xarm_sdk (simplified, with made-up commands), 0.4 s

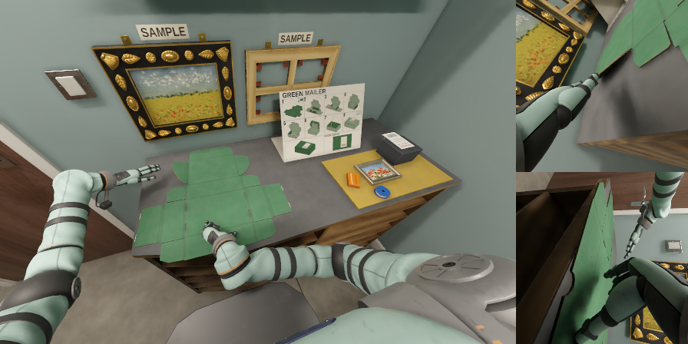R 374 7 15, 60 -33 -73, 60 79 13, 61, tips 10 -11 103, 13 89 104, 5 36 62. L 643 266 20, 30 -7 -95, -53 81 -23, 24, tips 49 -87 62, 23 -120 82, 4 -126 89. Base. Head -18 44. Camera 108 -24 563, 63 -22 -74, -31 -95 2
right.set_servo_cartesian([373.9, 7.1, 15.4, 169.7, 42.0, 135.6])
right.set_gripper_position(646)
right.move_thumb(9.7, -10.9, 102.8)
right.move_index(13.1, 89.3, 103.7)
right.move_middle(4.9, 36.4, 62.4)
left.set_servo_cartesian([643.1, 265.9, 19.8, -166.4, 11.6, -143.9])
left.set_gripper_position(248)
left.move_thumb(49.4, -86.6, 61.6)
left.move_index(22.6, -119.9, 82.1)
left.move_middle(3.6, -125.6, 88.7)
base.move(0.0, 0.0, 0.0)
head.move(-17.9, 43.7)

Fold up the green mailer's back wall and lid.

right.set_servo_cartesian([374.7, 6.7, 11.0, 168.0, 41.5, 134.3])
right.set_gripper_position(488)
right.move_thumb(29.4, -6.6, 103.7)
right.move_index(13.1, 89.5, 103.8)
right.move_middle(4.8, 36.4, 62.3)
left.set_servo_cartesian([651.8, 252.1, -21.4, -166.4, 11.5, -143.9])
left.set_gripper_position(256)
left.move_thumb(46.7, -87.5, 61.9)
left.move_index(22.4, -120.7, 81.3)
left.move_middle(3.5, -127.7, 86.7)
base.move(-0.1, 0.0, 0.0)
